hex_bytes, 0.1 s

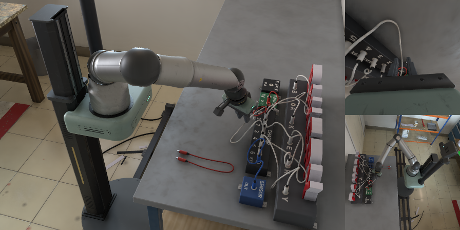R 226 878 1008, 28 93 26, -68 0 74, 22. Base. Camera 1764, -2 65 76, 100 4 0

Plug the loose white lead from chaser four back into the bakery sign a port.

8067FF859800800800CC5800800800
